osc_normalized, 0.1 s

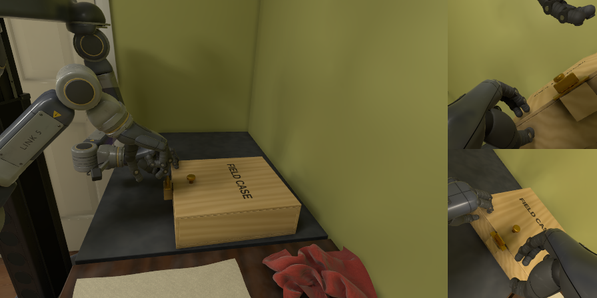R 384 -156 172, 0 0 -100, 77 64 0, 26, tips 15 25 125, 24 66 126, 6 67 126, -10 41 66, -22 39 60. L 387 12 94, 73 23 -64, -61 -19 -77, 24, tips 15 -27 125, 24 -66 125, 6 -66 125, -10 -40 66, -21 -39 59. Base. Camera 581 -658 469, -5 91 -40, 100 8 5

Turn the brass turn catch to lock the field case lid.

[0.003, 0.040, -0.001, 0.003, 0.005, -0.041, 0.61, 0.006, 0.041, -0.006, 0.000, -0.018, 0.000, 0.000, -0.024, 0.000, 0.000, 0.000, -0.009, 0.000, 0.000, 0.000, 0.000, 0.000, 0.000, 0.000, 0.000, 0.000, 0.51, 0.000, 0.000, 0.000, 0.000, 0.000, 0.000, 0.000, 0.000, 0.000, 0.000, 0.000, 0.000, 0.000, 0.000, 0.000, 0.000, 0.000, 0.000]
